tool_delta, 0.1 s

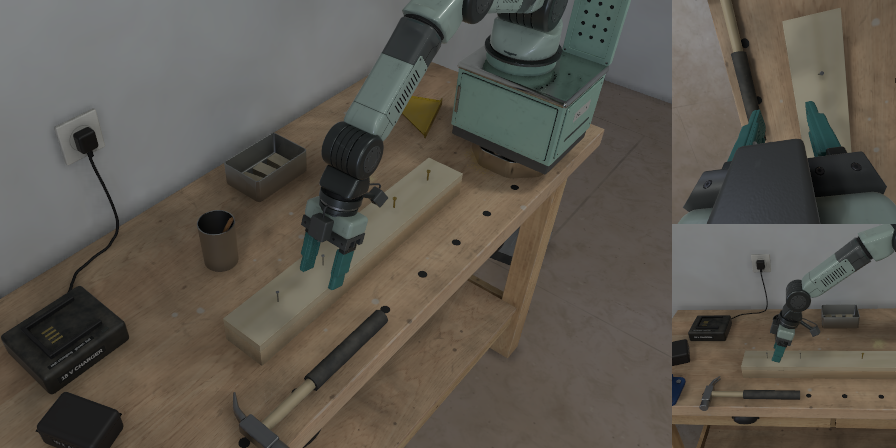R -18 822 798, -21 95 -24, -76 0 65, 54. Camera 1840, 0 67 75, 100 -1 0

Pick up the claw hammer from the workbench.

R523466535500506500500
